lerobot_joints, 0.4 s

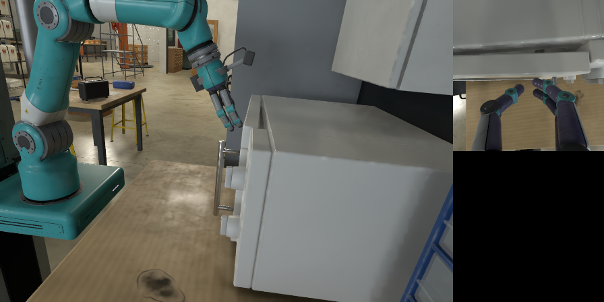R joints 10 15 76 -14 70 61, 539 -65 252, 50 -1 -87, -2 -100 0, 12, tips 0 -14 122, 10 12 123, -10 13 123. Torso joints 532. Camera 558 -603 398, -5 93 -37, 99 9 8
{"j1.pos": 9.7, "j2.pos": 15.1, "j3.pos": 76.1, "j4.pos": -14.4, "j5.pos": 69.8, "j6.pos": 61.1, "grip.pos": 11, "thumb_x.pos": 0.0, "thumb_y.pos": -13.7, "thumb_z.pos": 121.9, "index_x.pos": 9.7, "index_y.pos": 12.3, "index_z.pos": 123.1, "middle_x.pos": -9.7, "middle_y.pos": 12.8, "middle_z.pos": 123.2, "t1.pos": 532.3}

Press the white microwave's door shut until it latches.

{"j1.pos": 9.9, "j2.pos": 18.4, "j3.pos": 71.5, "j4.pos": -14.0, "j5.pos": 71.2, "j6.pos": 59.4, "grip.pos": 12, "thumb_x.pos": 0.0, "thumb_y.pos": -14.0, "thumb_z.pos": 122.0, "index_x.pos": 9.7, "index_y.pos": 13.1, "index_z.pos": 122.7, "middle_x.pos": -9.7, "middle_y.pos": 13.1, "middle_z.pos": 122.7, "t1.pos": 532.3}
